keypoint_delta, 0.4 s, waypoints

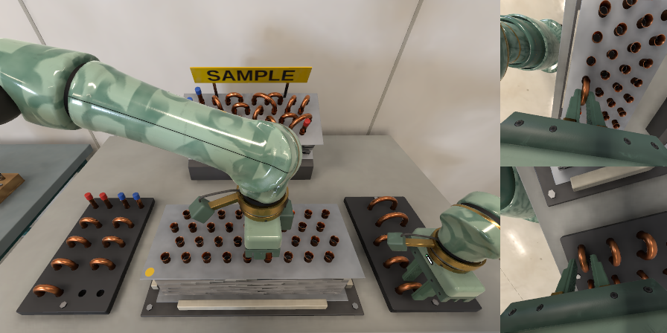R 333 480 190, 1 100 0, 0 0 100, 26. L 16 369 209, 0 100 1, -1 -1 100, 12. Base. Head 0 41. Camera 526, 0 65 76, 100 0 0

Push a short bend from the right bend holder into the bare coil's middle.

R501496501499500525499500473 L500503500500500488500500511 B500500500
